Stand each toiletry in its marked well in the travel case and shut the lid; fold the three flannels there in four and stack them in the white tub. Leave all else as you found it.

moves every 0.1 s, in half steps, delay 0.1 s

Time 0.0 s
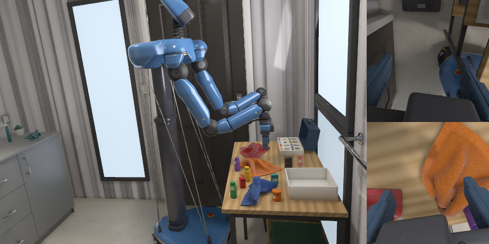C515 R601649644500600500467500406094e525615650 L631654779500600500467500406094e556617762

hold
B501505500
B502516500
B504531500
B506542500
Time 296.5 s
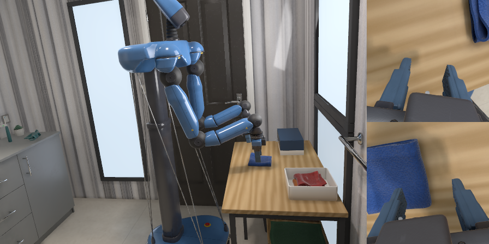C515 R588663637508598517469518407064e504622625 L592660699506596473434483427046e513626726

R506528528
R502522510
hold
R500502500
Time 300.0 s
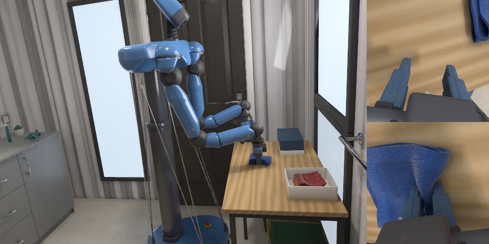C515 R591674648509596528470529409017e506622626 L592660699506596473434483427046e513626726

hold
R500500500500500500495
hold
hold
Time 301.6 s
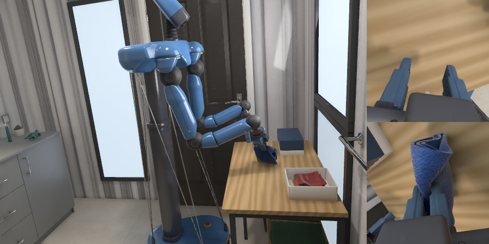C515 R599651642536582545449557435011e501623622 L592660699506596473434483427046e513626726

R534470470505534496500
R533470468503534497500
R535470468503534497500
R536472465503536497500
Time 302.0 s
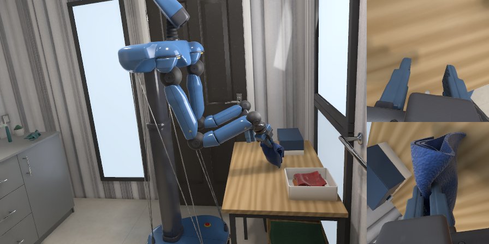C515 R607644635549580536436560452011e502623622 L592660699506596473434483427046e513626726

R535476461501536497500
R536480459501534497500
R538482458501534497500
R538482458501536497500
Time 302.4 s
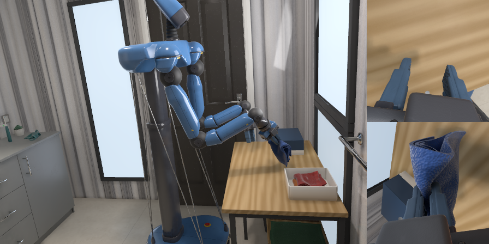C515 R615639626558578523427562471011e506622621 L592660699506596473434483427046e513626726

R535482457502536499500
R535480457499534498500
R535482457499534498500
R537480456501534497500
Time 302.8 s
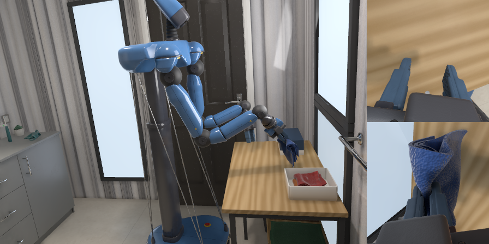C515 R623635616563577507423563491011e512620621 L592660699506596473434483427046e513626726

R536482453501532497500
R532482449499530498500
R529484440500524500500
R527486428500518500500
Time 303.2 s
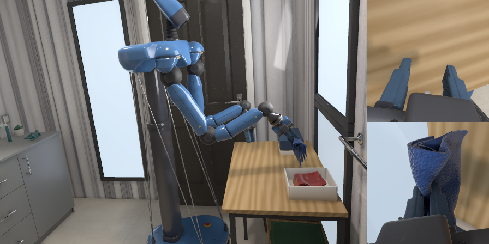C515 R631631605564577492424564509011e519616619 L592660699506596473434483427046e513626726

R524488423500514500500
R524490423500512500500
R520492427502510499500
R512494429
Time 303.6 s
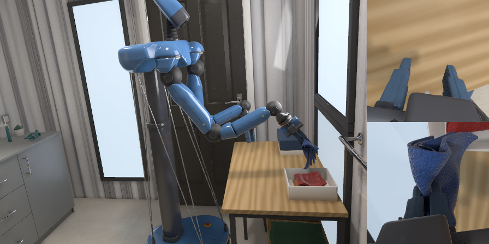C515 R637629588562577486425564517011e526612614 L592660699506596473434483427046e512626726

R505498432500504500500
R499500434
R498502437
R498502439
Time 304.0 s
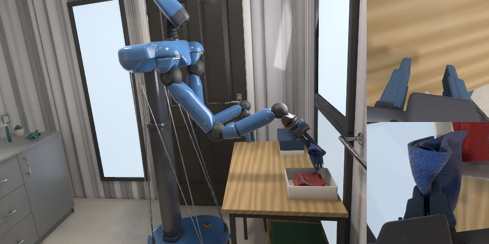C515 R637629573562577485425564518011e529609608 L592660699506596473434483427046e513626726

R499506445
R500510455
R500510472
R500508487
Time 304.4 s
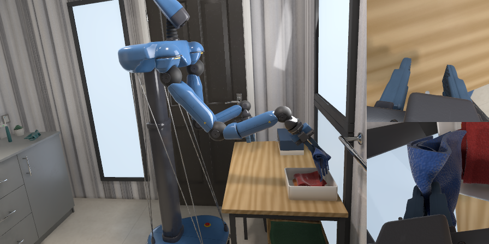C515 R637631562562577485425564518011e530606602 L592660699506596473434483427046e513626726

R500504496
hold
hold
hold
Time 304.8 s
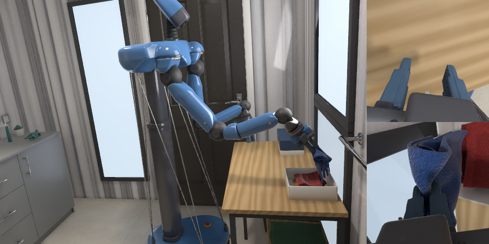C515 R638632561562577485425564518011e530606601 L592660699506596473434483427046e513626726

hold
hold
hold
hold
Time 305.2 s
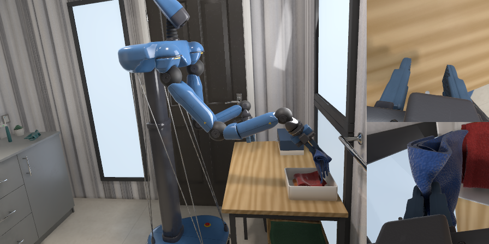C515 R638632561562577485425564518011e530606601 L592660699506596473434483427046e513626726

hold
R498506501
R498512501
R498520501
R496526501
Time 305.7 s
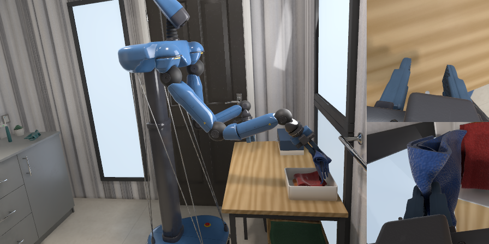C515 R637634561562577485425564518011e530606601 L592660699506596473434483427046e513626726

R490528502501502504500
R486528503503502509500
R482528504504500511500
R481530505503500514500
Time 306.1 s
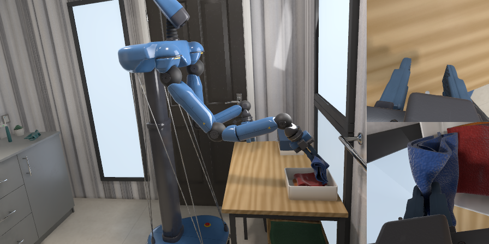C515 R635640562559580486423560519011e529607602 L592660699506596473434483427046e513626726

R478532504504500516500
R476532505504500518500
R474532505505500519500
R475534507505500519500
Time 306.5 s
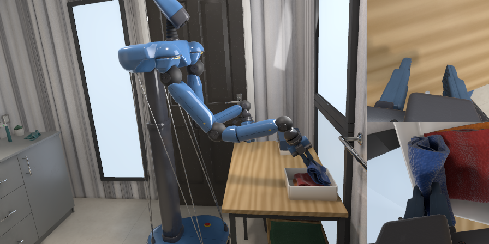C515 R630648563549587488416550521011e529607602 L592660699506596473434483427046e513626726

R477534507505500519500
R477532507504500522500
R479530506504500522500
R481528505505500519500
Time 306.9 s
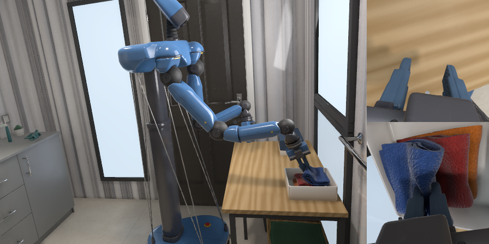C515 R625655564535593491409536522011e531606601 L592660699506596473434483427046e513626726

R484526504505500519500
R486522503504500518500
R490514502502500512500
R493510503501500508500
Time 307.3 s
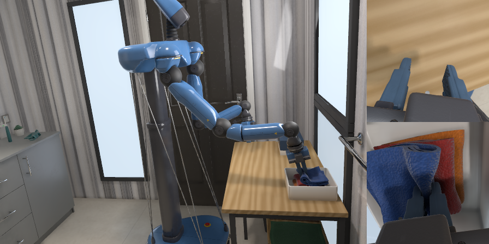C515 R622661565523597495406523523011e535602600 L592660699506596473434483427046e513626726

hold
hold
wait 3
R497500499501500502510
R496498500501500502514
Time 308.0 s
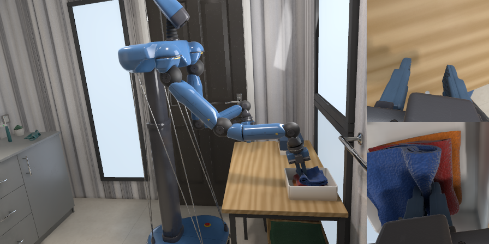C515 R621662565521598495405521523011e536601600 L592660699506596473434483427046e513626726

R493496503
R491496503500500500522
R490494502
R490496502501500502509
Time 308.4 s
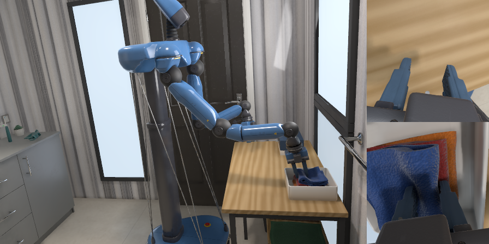C515 R620661565521598495405521523033e534602600 L592660699506596473434483427046e513626726

R490496502
R493494503500500500508
R493496503
R491496503
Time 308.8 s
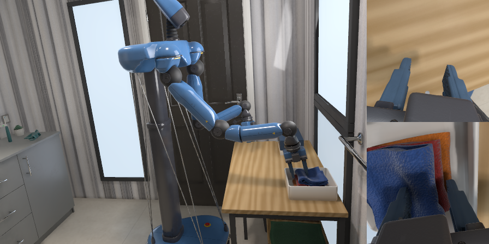C515 R618660566520598495405521523050e533604600 L592660699506596473434483427046e513626726

hold
hold
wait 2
R499494498
R499486498
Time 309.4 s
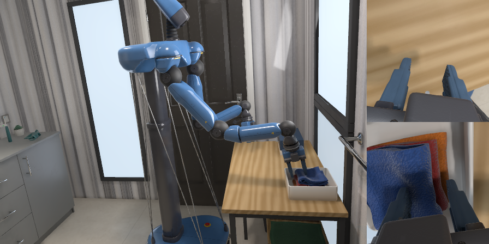C515 R617660566520598495405521523050e532605601 L592660699506596473434483427046e513626726

R500478500
R501474502
R500468500
R498464501
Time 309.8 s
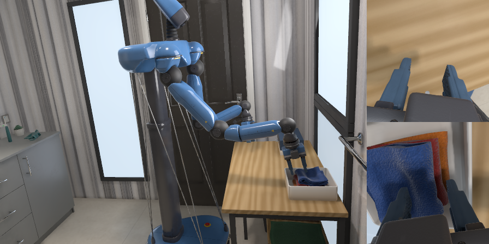C515 R617655566520598495405521523050e532605601 L592660699506596473434483427046e513626726

R498458501
R500454500
R500460500
R500472500
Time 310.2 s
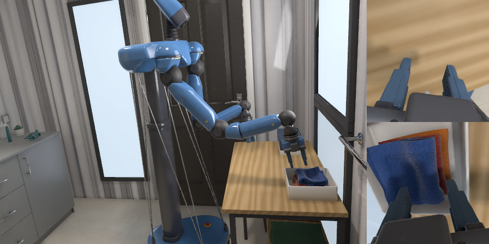C515 R617646566520598495405521523050e533604600 L592660699506596473434483427046e513626726

R500486500
hold
hold
R485496506499500498505
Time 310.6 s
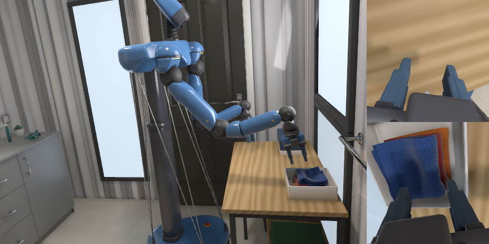C515 R617643566520598495405521523050e533603600 L592660699506596473434483427046e513626726

R469492514498500494510
R448490521498500490500
R431486528498500488514
R423486533498500488500
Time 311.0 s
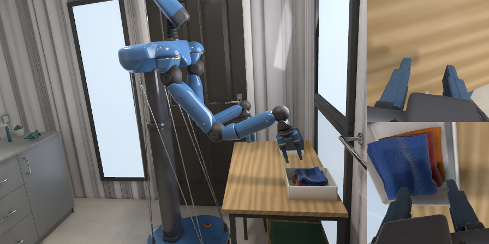C515 R610641569524597494406525523051e526609603 L592660699506596473434483427046e513626726

R423488533498500488503
R423494533496500489500
R423498535496500489503
R423500535498500488500
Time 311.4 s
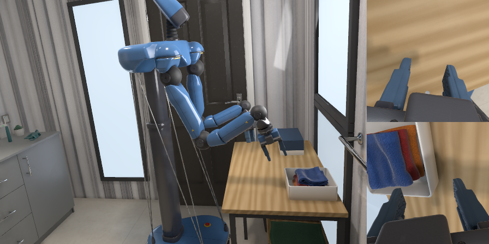C515 R593638576534594491409535522067e508620611 L592660699506596473434483427046e513626726

R427500534498500490500
R443500525499500492500
R461500517500500494500
R482500509
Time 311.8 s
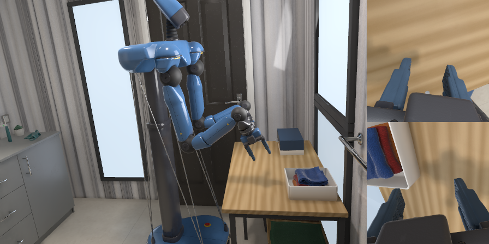C515 R578638583542590490412543521070e491625619 L592660699506596473434483427046e513626726

hold
hold
R500500500
hold
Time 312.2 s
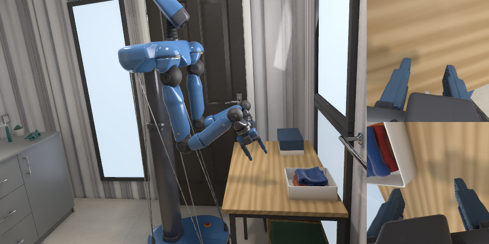C515 R576638585543590490413544522070e488625620 L592660699506596473434483427046e513626726

hold
hold
hold
hold
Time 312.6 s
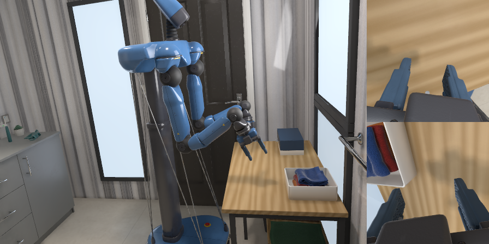C515 R575638585542590490413544522070e488625620 L592660699506596473434483427046e513626726

hold
hold
hold
hold
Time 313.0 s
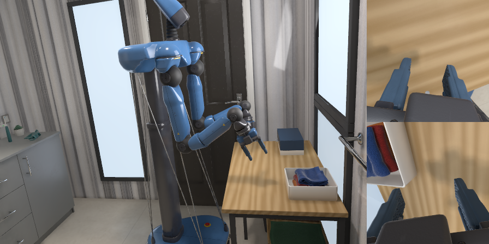C515 R575638585542590490413544522070e488625620 L592660699506596473434483427046e513626726

hold
hold
hold
hold
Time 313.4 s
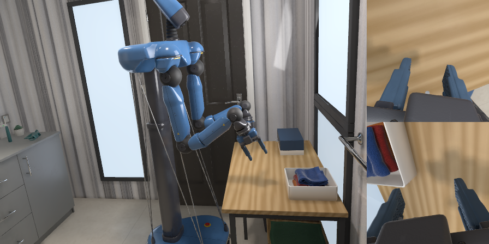C515 R575638585542590490413544522070e488625620 L592660699506596473434483427046e513626726

done
